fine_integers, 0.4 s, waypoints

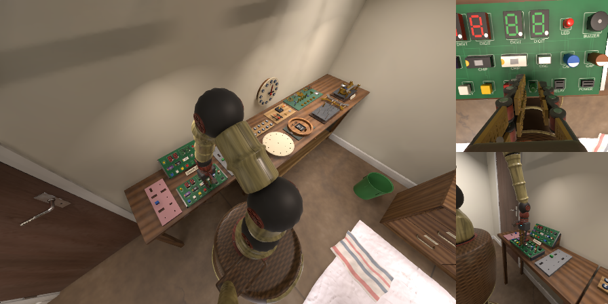R 419 -25 76, 0 0 -100, -1 -100 0, 19. Base. Camera 34 144 959, 45 -38 -81, -64 -77 0
41928,-2505,7622,31404,-202,-11,1910,0,0,0

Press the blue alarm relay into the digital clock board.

44577,4280,11019,31424,-202,111,3312,2,-16,0
